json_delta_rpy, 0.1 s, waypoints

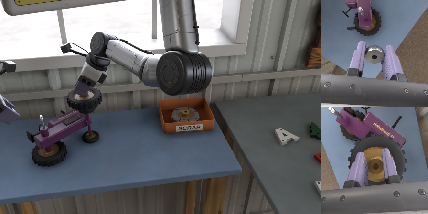R 194 -25 214, 24 49 -84, 90 -43 0, 27. L 110 198 237, 18 -51 -84, -98 -13 -14, 31. Base. Camera -746 175 749, 74 -39 -55, -46 -89 0

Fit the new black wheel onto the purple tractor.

{"right": {"position": {"x": 50.1, "y": 69.2, "z": 14.8}, "rotation": {"roll": -0.1, "pitch": 0.0, "yaw": 8.4}, "grip": 0.01}, "left": {"position": {"x": 0.6, "y": -0.3, "z": 0.0}, "rotation": {"roll": -0.1, "pitch": 0.0, "yaw": 0.0}, "grip": 0.01}, "base": {"forward": 0.3, "left": 0.4, "turn_left": 0.0}}
